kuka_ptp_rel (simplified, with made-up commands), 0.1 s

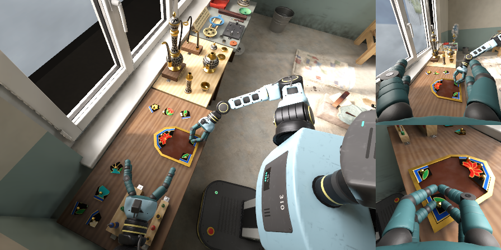R joints -45 64 10 118 109 -30 19, 377 -257 37, 48 65 -59, 80 -60 0, 0, tips 19 -9 130, 19 6 130, -19 13 131, -19 -11 131. L joints 26 12 -7 109 -88 78 -140, 475 21 339, 10 -99 -7, -99 -9 -8, 112, tips 19 66 131, 19 -66 131, -19 -66 131, -19 66 131. Torso joints 612. Base. Camera 362 142 869, 7 -49 -87, -97 -23 6

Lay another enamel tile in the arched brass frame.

R: GRIP(20.6)
R: SET_thumb({thumb_x 0.0, thumb_y -1.8, thumb_z -0.2})
R: SET_index({index_x 0.0, index_y 1.7, index_z -0.3})
R: SET_middle({middle_x 0.0, middle_y 2.2, middle_z -0.1})
R: SET_ring({ring_x 0.0, ring_y -2.1, ring_z -0.2})
